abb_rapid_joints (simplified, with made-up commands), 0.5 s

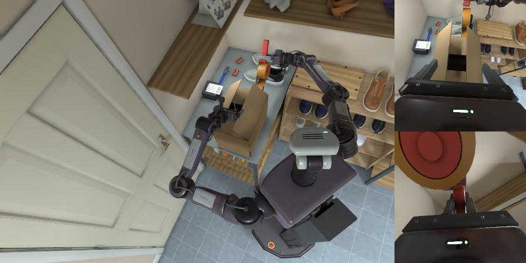R joints 57 47 -49 36 -27 41 79, 769 -430 1195, 85 51 -13, -38 76 53, 22. L joints 80 36 -71 102 -55 -6 -89, 563 -49 1270, 35 -66 -66, -87 -50 3, 110. Torso joints 930. Base. Camera -26 257 2394, 47 -7 -88, -54 -81 -23
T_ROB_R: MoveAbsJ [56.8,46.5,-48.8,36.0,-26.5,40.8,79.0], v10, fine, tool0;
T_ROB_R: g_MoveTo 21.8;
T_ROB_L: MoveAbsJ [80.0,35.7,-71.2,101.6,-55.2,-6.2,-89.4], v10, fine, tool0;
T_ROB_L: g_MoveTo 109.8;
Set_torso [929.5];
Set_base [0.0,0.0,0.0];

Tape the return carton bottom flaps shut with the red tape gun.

T_ROB_R: MoveAbsJ [61.3,37.6,-49.6,22.6,-22.8,48.2,80.6], v150, fine, tool0;
T_ROB_R: g_MoveTo 0.4;
T_ROB_L: MoveAbsJ [81.3,33.0,-72.9,100.1,-57.7,-8.9,-88.1], v30, fine, tool0;
Set_base [-0.2,-0.1,0.0];
